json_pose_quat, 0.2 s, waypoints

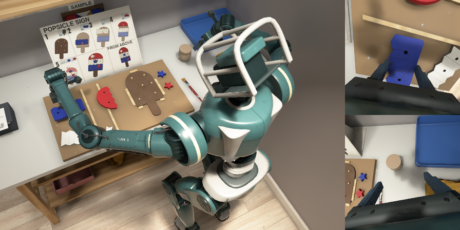R 479 -256 160, 50 5 -87, 9 -100 0, 110. L 562 445 62, 0 1 -100, -99 15 0, 67. Base. Camera -318 565 1158, 44 -36 -82, -59 -81 4
{"right": {"position": [0.479, -0.256, 0.160], "rotation": [0.014, -0.965, -0.045, -0.258], "gripper": 0.110}, "left": {"position": [0.562, 0.445, 0.062], "rotation": [0.002, -0.651, 0.759, 0.004], "gripper": 0.067}, "base": [0.000, 0.000, 0.000]}

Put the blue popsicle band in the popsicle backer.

{"right": {"position": [0.478, -0.256, 0.160], "rotation": [0.021, -0.965, -0.047, -0.259]}, "left": {"position": [0.547, 0.401, 0.075], "rotation": [0.003, -0.651, 0.759, 0.002], "gripper": 0.057}}
